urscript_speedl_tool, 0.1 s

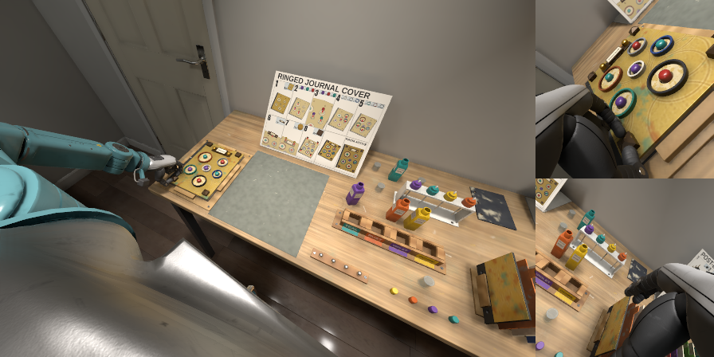R 446 369 42, 0 100 0, 56 0 83, 96, tips 15 -12 123, 21 106 124, 4 106 125. L -348 580 473, 1 100 1, -53 1 -85, 8, tips 20 -31 104, 18 -62 106, 6 -45 63. Base. Head 34 51. Camera 599, 0 77 63, 100 0 0

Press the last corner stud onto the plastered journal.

speedl(in_tool([0.000, 0.000, 0.000, 0.00, 0.00, 0.00]), a=5) # right
rq_move(0) # right
set_thumb([0.000, 0.000, 0.000]) # right
set_index([0.000, 0.000, 0.000]) # right
set_middle([0.000, 0.000, 0.000]) # right
speedl(in_tool([-0.019, -0.013, -0.037, 0.04, 0.03, -0.01]), a=5) # left
rq_move(255) # left
set_thumb([0.000, 0.000, 0.000]) # left
set_index([0.000, 0.000, 0.000]) # left
set_middle([0.000, 0.000, 0.000]) # left
set_base([0.002, -0.001, -0.01])
set_head([0.00, 0.00])
